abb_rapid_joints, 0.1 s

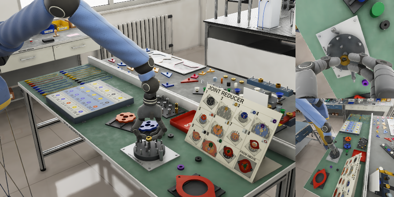R joints 33 124 -86 101 -41 23 136, 126 -941 84, -2 7 -100, 51 -86 -8, 19, tips 0 -23 159, 15 18 160, -15 19 160. Torso joints 693. Base. Camera -1157 -1422 905, 85 32 -41, 32 -94 -6
MoveAbsJ [33.1,124.4,-86.2,100.7,-41.4,23.5,135.8], vmax, fine, tool0;
g_MoveTo 19.1;
Set_thumb [0.0,-22.9,159.0];
Set_index [15.2,18.3,160.2];
Set_middle [-15.2,19.1,160.1];
Set_torso [692.7];
Set_base [0.0,0.0,0.0];

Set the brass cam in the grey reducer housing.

MoveAbsJ [33.4,123.6,-86.9,100.5,-40.7,22.8,136.0], vmax, fine, tool0;
g_MoveTo 4.2;
Set_thumb [0.0,-20.2,157.5];
Set_index [15.2,15.8,159.2];
Set_middle [-15.2,15.6,158.4];
